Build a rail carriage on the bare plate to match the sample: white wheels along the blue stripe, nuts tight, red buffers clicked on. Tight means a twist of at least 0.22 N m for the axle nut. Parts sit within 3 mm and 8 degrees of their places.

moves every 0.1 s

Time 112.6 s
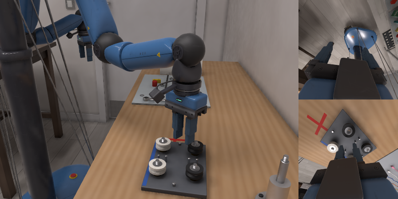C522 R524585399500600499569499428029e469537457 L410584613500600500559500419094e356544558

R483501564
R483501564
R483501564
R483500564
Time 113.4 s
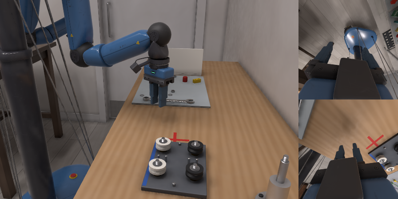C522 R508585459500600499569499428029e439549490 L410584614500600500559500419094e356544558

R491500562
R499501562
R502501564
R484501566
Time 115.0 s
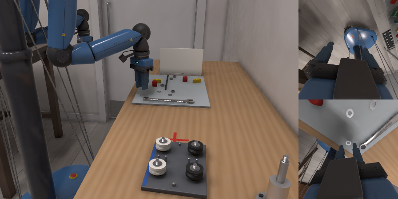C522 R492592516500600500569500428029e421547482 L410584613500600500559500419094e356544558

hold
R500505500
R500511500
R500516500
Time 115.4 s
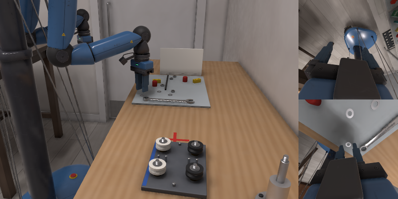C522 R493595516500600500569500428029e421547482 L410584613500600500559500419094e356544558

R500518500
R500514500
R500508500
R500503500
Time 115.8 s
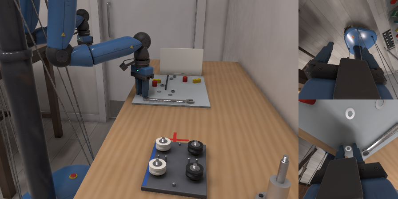C522 R493600516500600500569500428029e421547482 L410584613500600500559500419094e356544558

hold
R499501500500500500497
hold
hold
hold
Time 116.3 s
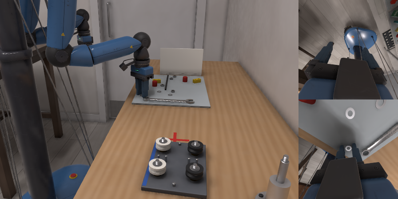C522 R493600516500600500569500428026e420547482 L410584613500600500559500419094e356544558

R500501500500500500497
hold
R500501500500500500497
hold
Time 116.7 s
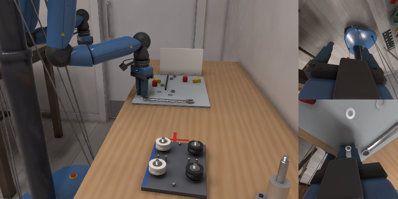C522 R492600516500600500569500428020e420547482 L410584613500600500559500419094e356544558

R500501500500500500497
hold
R500501500500500500497
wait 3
R500487500
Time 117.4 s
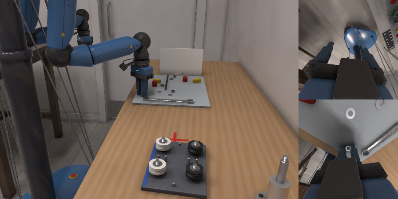C522 R492600516500600500569500428018e420547482 L410584613500600500559500419094e356544558

R500472498
R502468488
R503471476
R509481463
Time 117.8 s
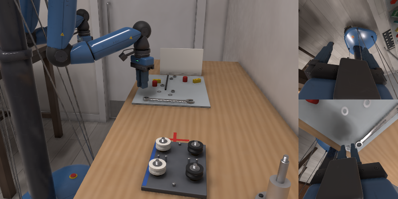C522 R493588511500600500569500428018e420547484 L410584614500600500559500419094e356544558

R517492452
R531497445
R539499441
R523500439499501500500
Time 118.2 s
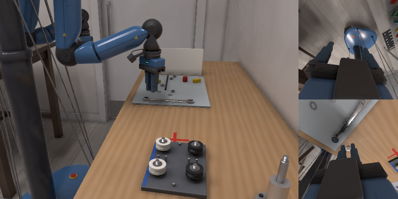C522 R505585488500600501569501428018e429548491 L410584614500600500559500419094e356544558

R500501439
R486500443
R482499447
R484499450
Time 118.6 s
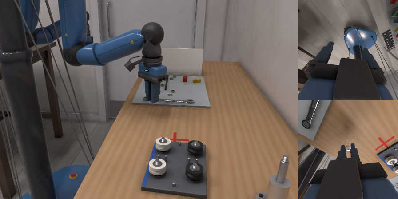C522 R503586465500600501569501427018e432548493 L410584613500600500559500419094e356544558

R490500452
R498501450
R503501446
R505500445
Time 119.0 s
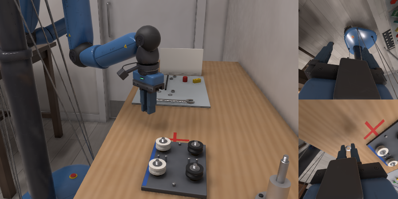C522 R500586440500600501569500427018e441549488 L410584614500600500559500419094e356544558

R505500445499501500500
R505500445
R505499445
R505499445
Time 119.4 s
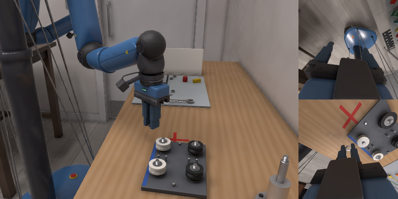C522 R503586416500600501568500427018e452546474 L410584613500600500559500419094e356544558

R505500446
R505500449
R505500453
R504501461
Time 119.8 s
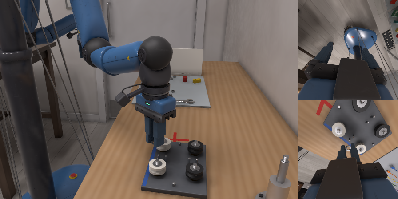C522 R505586394500600501568501427018e460540458 L410584613500600500559500419094e356544558

R503501471499501500500
R502502480
R501503487
R501503493
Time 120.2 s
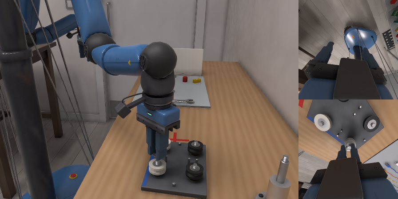C522 R506587384500600500567500426018e463536451 L410584613500600500559500419094e356544558

R501502497
R500502499
hold
hold
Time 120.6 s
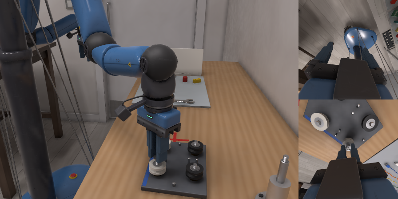C522 R506588383500600500567500426018e463536451 L410584613500600500559500419094e356544558

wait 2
R500502500
R500503500
R500503500
R500503500
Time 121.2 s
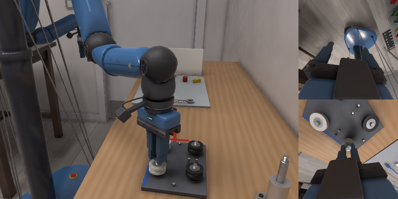C522 R506589383500600500567500426018e463536451 L410584613500600500559500419094e356544558

R500503500
R499503500
R499503500
R500504500
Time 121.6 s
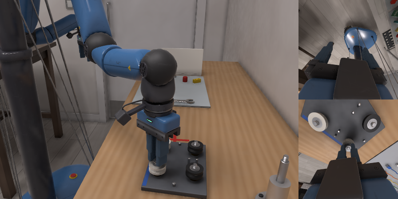C522 R506591383500600500567500426018e463536451 L410584613500600500559500419094e356544558

R500504500
R500503500
R500502501
hold
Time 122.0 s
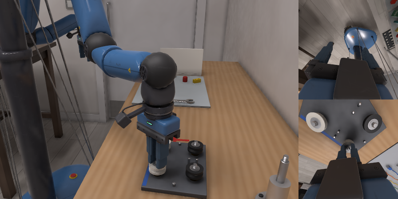C522 R506592383500600500567500426018e463536451 L410584613500600500559500419094e356544558

R500500500
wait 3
R500500500500500500511
hold
hold
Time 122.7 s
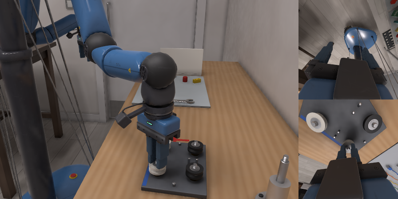C522 R506592383500600500567500426019e463536451 L410584613500600500559500419094e356544558

hold
hold
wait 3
R500493500
R500486503
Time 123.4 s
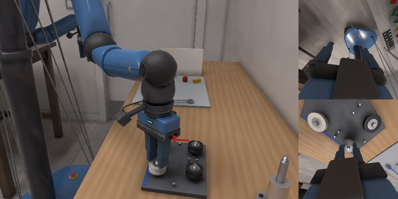C522 R506590383500600500567500426029e463536451 L410584613500600500559500419094e356544558

R501484516
R501486533
R502491550
R503497562
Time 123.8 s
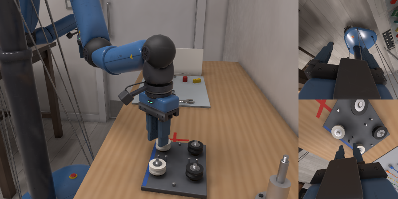C522 R507585400500600500567499426029e460541461 L410584613500600500559500419094e356544558

R503499566
R503500567
R503501567
R503501567
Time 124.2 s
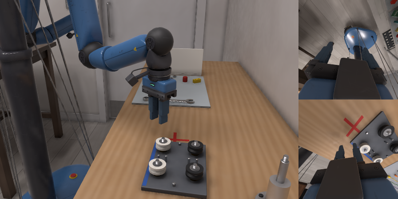C522 R508585430500600499567499426029e451547479 L410584614500600500559500419094e356544558

R503500567
R503500567
R503500567
R503500568
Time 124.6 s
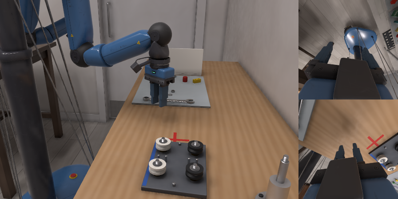C522 R509585460500600499567499426029e440549490 L410584614500600500559500419094e356544558

R503500567
R503500567
R503501567
R503501567
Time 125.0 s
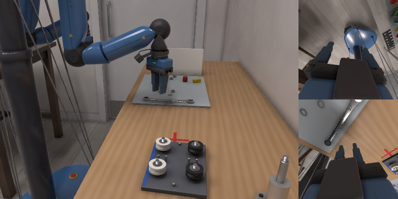C522 R510585490500600499567499426029e433549491 L410584613500600500559500419094e356544558

R503500567
R503501567
R504504563
R503507556
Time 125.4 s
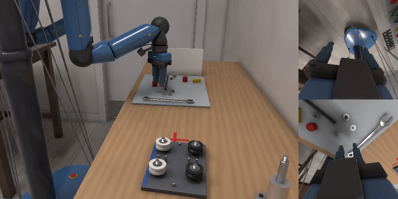C522 R511586518500600499567499426029e438549490 L410584613500600500559500419094e356544558

R502511540
R502514525
R501512513
R500508505
